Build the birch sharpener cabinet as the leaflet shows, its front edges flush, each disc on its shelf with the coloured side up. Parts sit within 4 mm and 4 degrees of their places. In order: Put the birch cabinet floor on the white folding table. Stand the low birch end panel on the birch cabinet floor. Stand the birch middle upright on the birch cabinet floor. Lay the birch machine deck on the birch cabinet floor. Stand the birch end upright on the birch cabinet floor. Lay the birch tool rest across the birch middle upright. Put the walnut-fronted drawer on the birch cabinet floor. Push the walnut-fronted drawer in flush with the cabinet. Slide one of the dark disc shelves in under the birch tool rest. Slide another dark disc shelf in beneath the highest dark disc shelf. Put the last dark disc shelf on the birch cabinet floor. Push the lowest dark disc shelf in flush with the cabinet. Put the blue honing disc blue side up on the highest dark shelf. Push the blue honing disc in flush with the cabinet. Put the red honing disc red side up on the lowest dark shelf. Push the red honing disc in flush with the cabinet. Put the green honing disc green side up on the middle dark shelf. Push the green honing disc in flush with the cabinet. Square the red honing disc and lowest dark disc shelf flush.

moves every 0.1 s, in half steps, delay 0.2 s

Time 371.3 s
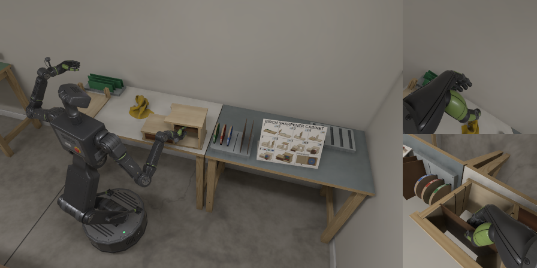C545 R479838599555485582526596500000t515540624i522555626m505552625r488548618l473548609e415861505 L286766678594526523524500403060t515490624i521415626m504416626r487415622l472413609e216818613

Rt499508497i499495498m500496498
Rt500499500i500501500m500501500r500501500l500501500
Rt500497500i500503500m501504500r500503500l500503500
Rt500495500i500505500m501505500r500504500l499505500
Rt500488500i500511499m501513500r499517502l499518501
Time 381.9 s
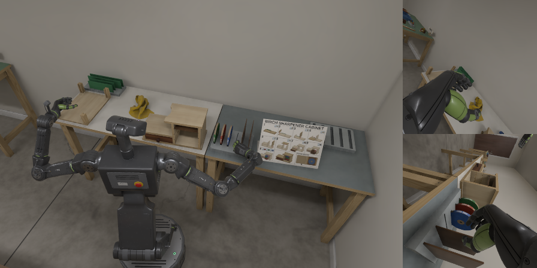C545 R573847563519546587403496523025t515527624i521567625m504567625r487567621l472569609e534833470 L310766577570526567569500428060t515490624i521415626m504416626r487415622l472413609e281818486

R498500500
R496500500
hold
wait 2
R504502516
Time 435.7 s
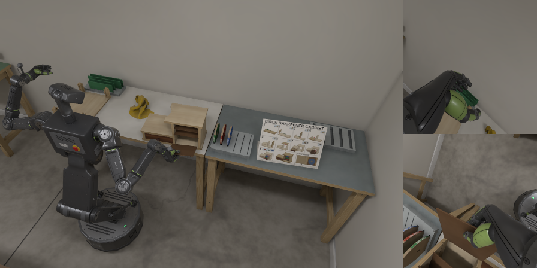C545 R470846546557541571506584446000t516538624i522551626m505550624r488547621l473548608e396838476 L242766665584526547548500413060t515490624i521415626m504416626r487415622l472413609e191818585

hold
R500498504
R502498514498500502500
R505498526
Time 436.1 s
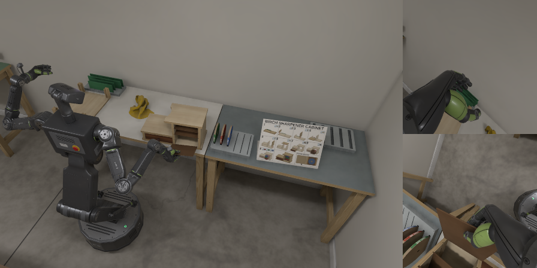C545 R470846546557541571506584446000t516538624i522551626m505550624r488547621l473548608e396838476 L242766665584526547548500413060t515490624i521415626m504416626r487415622l472413609e191818585

R507500532498500502500
R507500530
R504498520
hold
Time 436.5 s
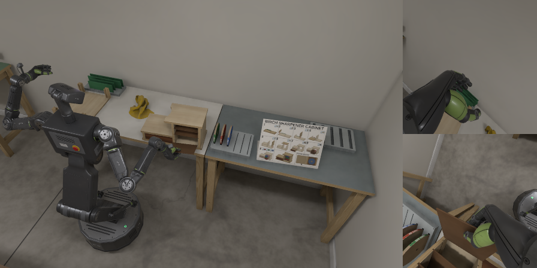C545 R471846551557543570505583445000t516538624i522551626m505550624r488547621l473548608e401837478 L242766665584526547548500413060t515490624i521415626m504416626r487415622l472413609e191818585

hold
R500498500500500500500
hold
R502498508
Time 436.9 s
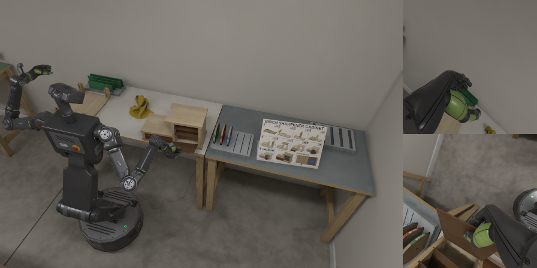C545 R471846552557543570505583445000t516538624i522551626m505550624r488547621l473548608e403837479 L242766665584526547548500413060t515490624i521415626m504416626r487415622l472413609e191818585

R504498514
R504500514502502500500
R504502510
R502508502506500498500
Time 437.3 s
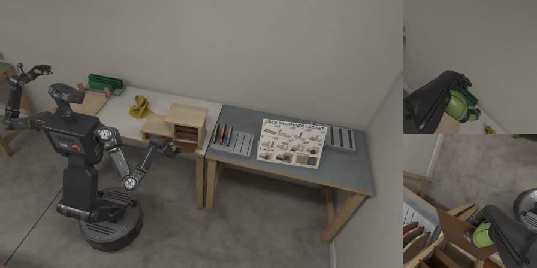C545 R471846554557543570505583444000t516538624i522551626m505550624r488547621l473548608e405836480 L242766665584526547548500413060t515490624i521415626m504416626r487415622l472413609e191818585

R500516496512500498500t501533483i497479489m500496498
R498522490518500498500
R498526488520500498500
R498530490522500498500
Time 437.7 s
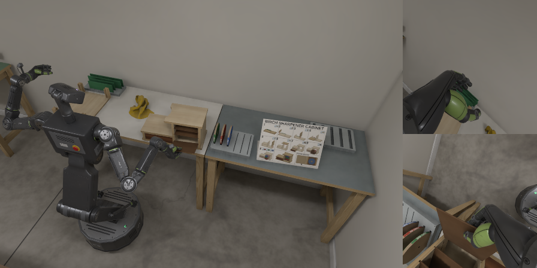C545 R472849554558538572505586450000t516538624i522551625m505550624r488547621l473548608e402839480 L242766665584526547548500413060t515490624i521415626m504416626r487415622l472413609e191818585

R500534490524500496500
R500536490524500496500
R500536492524500498500
R500538494524500498500
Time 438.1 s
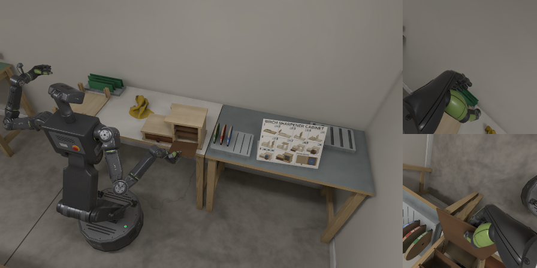C545 R471855552559523577508594466000t516538624i521551625m505550624r488547621l473548608e388846480 L242766665584526547548500413060t515490624i521415626m504416626r487415622l472413609e191818585

R500538496524500496500
R500532498522500496500
R502526500518500498500
R502514500
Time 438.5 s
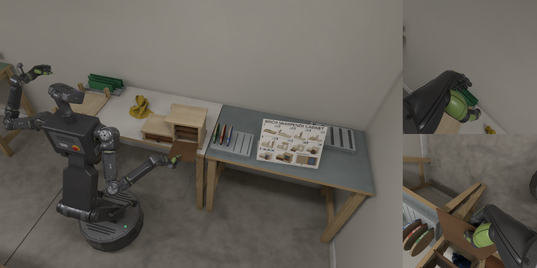C545 R471863551560507580510598483000t516538624i521551625m505550624r488547621l473548608e376851482 L242766665584526547548500413060t515490624i521415626m504416626r487415622l472413609e191818585

hold
hold
R502502504502500500500
R502506506504500500500
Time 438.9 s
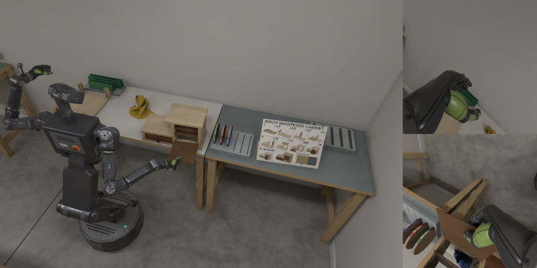C545 R471865551560502580511599489000t516538624i521551625m505550624r488547621l473548608e372852484 L242766665585526547548500413060t515490624i521415626m504416626r487415622l472413609e191818585

R502506506506500502500
R504504504504498502500
R504502504502498500500
hold
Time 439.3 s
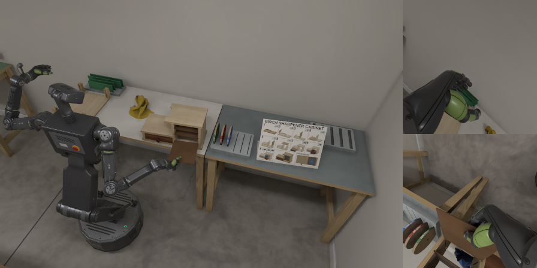C545 R471866552559500581510599493000t516538624i521551625m505550624r488547621l473548608e372853484 L242766665585526547548500413060t515490624i521415626m504416626r487415622l472413609e191818585

hold
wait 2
R500498502500502500500
R498498504
hold
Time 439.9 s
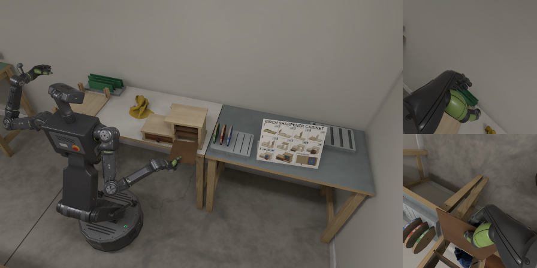C545 R471867552559500581511599493000t516538624i521551625m505550624r488547621l473548608e372853484 L242766665585526547548500413060t515490624i521415626m504416626r487415622l472413609e191818585

R500500502500502500500
R500500502
hold
R500498504
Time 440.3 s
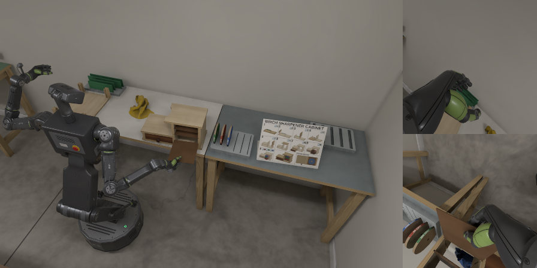C545 R471866552560500580511599492000t516538624i521551625m505550624r488547621l473548608e371854485 L242766665585526547548500413060t515490624i521415626m504416626r487415622l472413609e191818585

R498498504500502502500
hold
hold
R500500504500502500500
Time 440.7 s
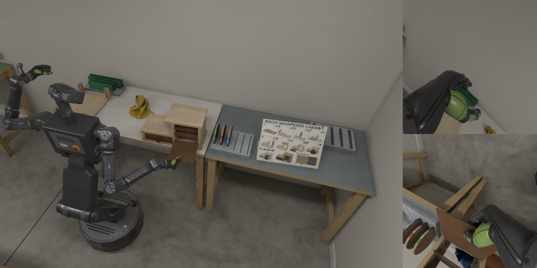C545 R470866553561500579510599492000t516538624i521551625m505550624r488547621l473548608e371854485 L242766665585526547548500413060t515490624i521415626m504416626r487415622l472413609e191818585

R498500504
R498500504500502500500
hold
R500500502
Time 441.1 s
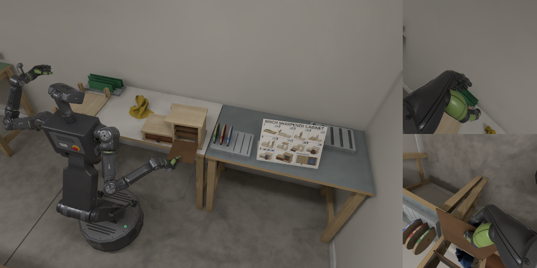C545 R470866553562500579510599492000t516538624i521551625m505550624r488547621l473548608e371854486 L242766665585526547548500413060t515490624i521415626m504416626r487415622l472413609e191818585

hold
hold
R502500512502502500500
R502502524504502498500
R505502536504502498500
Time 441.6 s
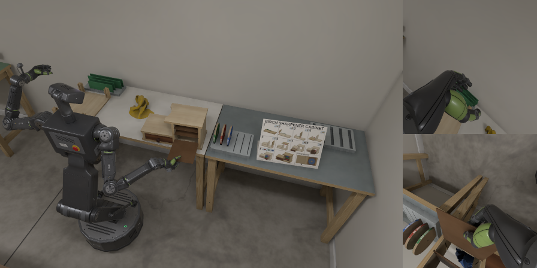C545 R470866553562500578510599492000t516538624i521551625m505550624r488547621l473548608e370855486 L242766665585526547548500413060t515490624i521415626m504416626r487415622l472413609e191818585

R507500546502502500500
R509500554
R511498558500502500500
R513498562498502500500e537518537
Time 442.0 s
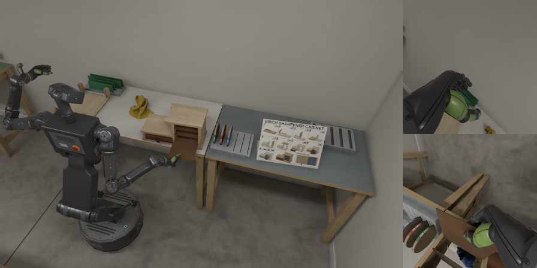C545 R470867561563498577510599494000t516538624i521551625m505550624r488547621l473548608e372859492 L242766665585526547548500413060t515490624i521415626m504416626r487415622l472413609e191818585

R515496568496500502500e551508525
R515496570496500502500e555508531
R515496570494500502500
R513496562494500502500
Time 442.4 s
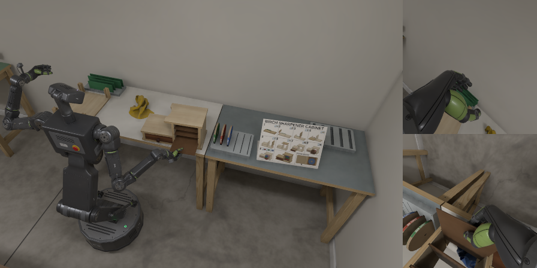C545 R473867574564500577510599491000t516538623i521551625m504550624r488547621l473548608e380862499 L242766665585526547548500413060t515490624i521415626m504416626r487415622l472413609e191818585

R511496550496500500500
R507496530
hold
hold
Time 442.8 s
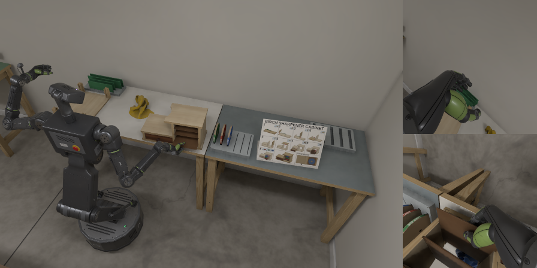C545 R476866587564504577509599487000t516538623i521552626m504550624r488547621l473548608e389865508 L242766665584526547548500413060t515490624i521415626m504416626r487415622l472413609e191818585

hold
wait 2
R498496498
hold
hold
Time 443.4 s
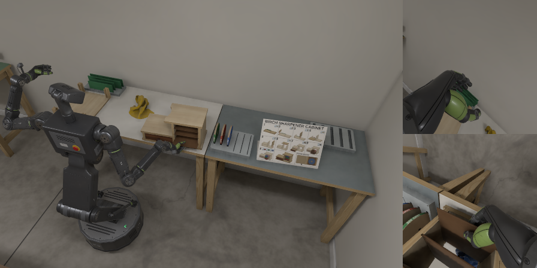C545 R476866588564504577509599487000t516539623i522552626m504551625r488548621l473548608e389865509 L242766665584526547548500413060t515490624i521415626m504416626r487415622l472413609e191818585

Rt500524489i498483492m500496498
Rt500509497i499494498m500499500r500498499
Rt500499500i500501500m500501500r500501500l500501500
Rt500497500i501503500m500503500r500503500l500503500
Rt500495500i501504500m500505500r500504500l500505500
Rt499487500i500514500m500512500r500515500l499516501
Rt499492501i500516500m500513500r501514499l499514501
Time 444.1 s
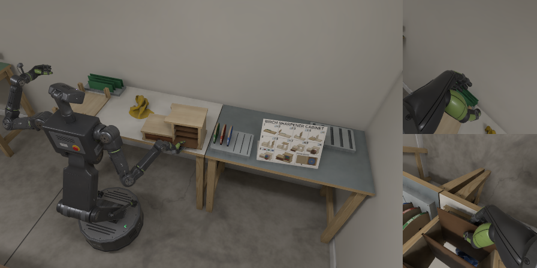C545 R476866588564504577510599487003t516537623i521556626m504554625r488551622l473550608e389865509 L242766665584526547548500413060t515490624i521415626m504416626r487415622l472413609e191818585

Ri499510499m500509500r501509499l498512500
Ri499501499r500506500l500507500
Ri500497499r499503501
Ri500497500
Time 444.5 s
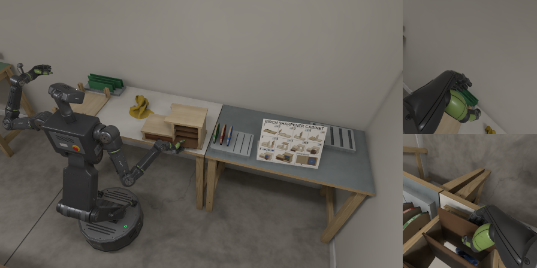C545 R475866588564504577510599487026t515527624i521570626m504566625r488564621l472565609e389865509 L242766665585526547548500413060t515490624i521415626m504416626r487415622l472413609e191818585

hold
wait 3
R502502500
hold
hold
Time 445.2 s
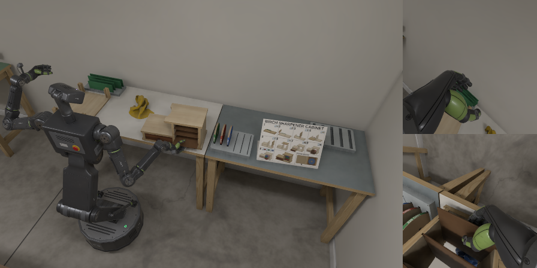C545 R475866588564504577509599487024t515527625i521566626m504567625r487567622l472568609e389865509 L242766665585526547548500413060t515490624i521415626m504416626r487415622l472413609e191818585

hold
R498500478
R493500456
R489498440498500500500
R489494434
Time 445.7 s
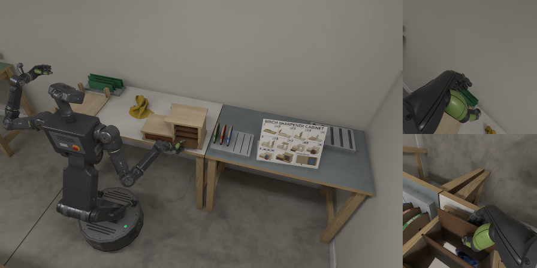C545 R475866586564504577509599487024t515527625i521566626m504567625r487567622l472568609e388865508 L242766665584526547548500413060t515490624i521415626m504416626r487415622l472413609e191818585

R491480454
R498466482
R506470514
R511484540
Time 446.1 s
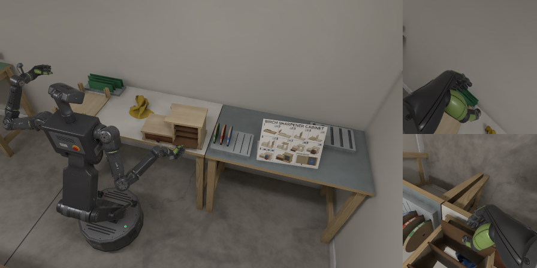C545 R473865574564505577509599487024t515528625i521566626m504567625r487567622l472568609e383861498 L242766665585526547548500412060t515490624i521415626m504416626r487415622l472413609e191818585

R513494554
R511498554
R509498542
R507498528r501498499
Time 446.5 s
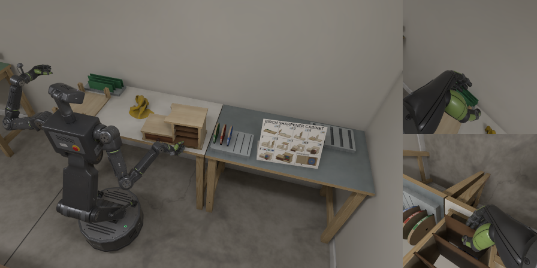C545 R474860580564505577509599486024t515528625i521566626m504567625r487568622l472568609e389862503 L242766665584526547548500413060t515490624i521415626m504416626r487415622l472413609e191818585

R504498514
hold
Rr500497499
hold
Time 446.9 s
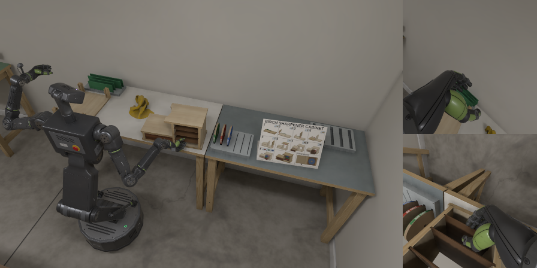C545 R476860587564505577509599486024t515528625i521566626m504567625r488569622l472568609e393864508 L242766665584526547548500413060t515490624i521415626m504416626r487415622l472413609e191818585

Rr500496499
R500500502
hold
R500498502r500496499
Rr500496499
Rr500495499
R502498502502500500500
hold
R500498500r501495498
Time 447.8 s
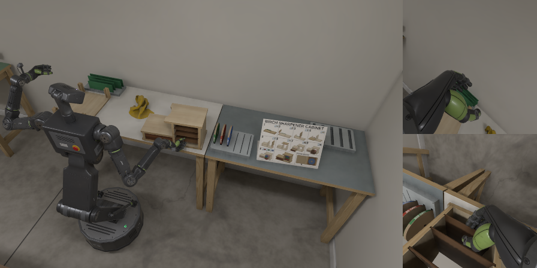C545 R476860587564505577509599486024t515527625i521566626m504567625r487568622l472568609e393864508 L242766665584526547548500413060t515490624i521415626m504416626r487415622l472413609e191818585

R500498498
R498494486r501494498
R495490472
R493484460
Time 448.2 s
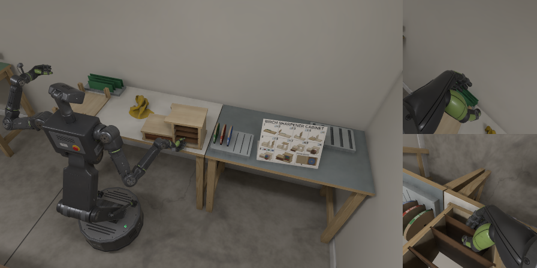C545 R476860587564504577509599487024t515527625i521566626m504567625r488568622l472568609e393864508 L242766665584526547548500413060t515490624i521415626m504416626r487415622l472413609e191818585

R491480452r500492498
R489488456r500498500
R493492468r500503501
Rr500504501
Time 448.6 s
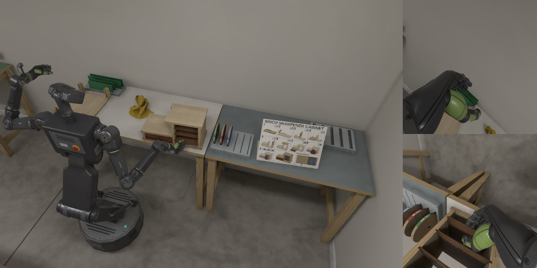C545 R474857578564504577510599487024t515528624i521566626m504567625r488562620l472568609e390862502 L242766665585526547548500412060t515490624i521415626m504416626r487415622l472413609e191818585

R502500498
hold
hold
hold
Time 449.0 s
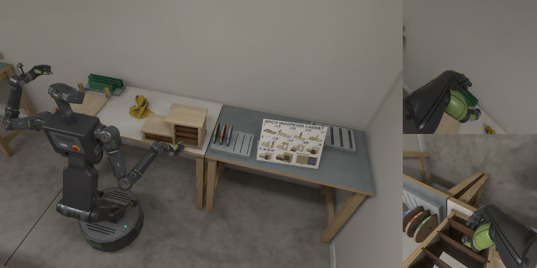C545 R474856575564504577509599487024t515527625i521566626m504567625r488566621l472568609e388861499 L242766665585526547548500413060t515490624i521415626m504416626r487415622l472413609e191818585

Rt500496501i500506502m500502501
Rt500484502i501518502m500512502r500489493l501495499
Rt500470501i502531500m501526502r501477476l505478488
Rt500467498i502531497m502532500r502475457l507470468
Rt500475496i502519497m502527498r501488458l506477458
